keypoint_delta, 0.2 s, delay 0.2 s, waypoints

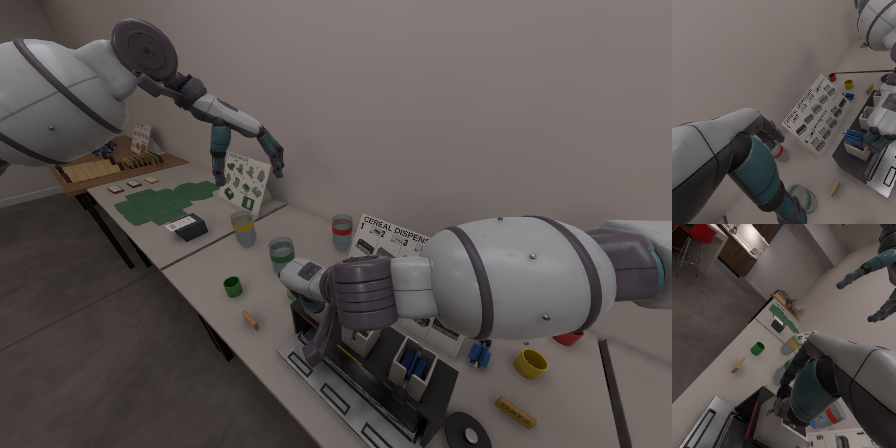R -72 427 330, -5 95 32, -73 -25 63, 10, tips 21 36 153, 23 78 154, 9 56 79. L -202 197 504, -1 100 2, -90 0 -43, 110, tips 22 7 153, 30 -123 155, 6 -123 155. Base. Camera 682, 0 56 83, 100 0 0

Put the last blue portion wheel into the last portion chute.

R489516491509492522525497510t503522494i504479493m500499501 L500501500505500502496499500m500500500 B500500500
